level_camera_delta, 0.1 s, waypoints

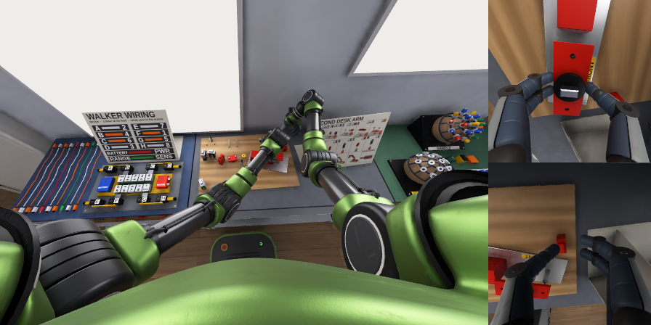R 260 741 606, 7 100 1, 99 -7 13, 29, tips 0 -24 145, 12 23 146, -12 23 146. L 156 766 478, -1 100 -3, 23 3 97, 43, tips 0 30 145, 12 -30 146, -12 -30 147. Base. Camera 1583, 0 87 49, 100 0 0

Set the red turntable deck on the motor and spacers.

R499499500500500499501t500500500i500500500m500500500 L500508500500500500485t500490498i500509498m500509498 B500500500
